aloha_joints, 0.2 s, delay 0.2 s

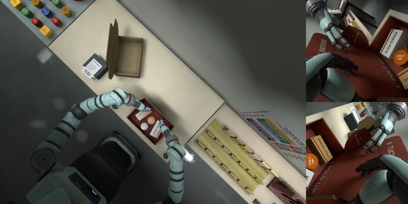R joints 66 43 -38 87 101 -77 -20, 598 -91 977, 32 3 -95, 14 99 8, 76, tips 15 -4 105, 18 84 106, 2 85 105. L joints 58 27 -16 87 93 -100 -17, 597 90 976, 32 -3 -95, -14 99 -8, 76, tips 15 4 105, 18 -84 105, 2 -85 105. Torso joints 228. Base. Camera 587 -2 2084, 5 6 -100, 69 -72 0
[1.021, 0.467, -0.272, 1.510, 1.626, -1.744, -0.301, 0.95, 0.015, 0.004, 0.105, 0.018, -0.084, 0.105, 0.002, -0.085, 0.105, 1.157, 0.745, -0.656, 1.518, 1.771, -1.349, -0.355, 0.95, 0.015, -0.004, 0.105, 0.018, 0.084, 0.106, 0.002, 0.085, 0.105, 0.228, 0.000, 0.000, 0.000]

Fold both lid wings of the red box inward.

[1.045, 0.490, -0.241, 1.409, 1.772, -1.797, -0.510, 0.93, 0.013, 0.005, 0.105, 0.018, -0.084, 0.105, 0.003, -0.083, 0.105, 1.159, 0.742, -0.616, 1.412, 1.937, -1.427, -0.610, 0.93, 0.013, -0.004, 0.105, 0.018, 0.084, 0.106, 0.003, 0.084, 0.105, 0.228, 0.000, 0.000, 0.000]
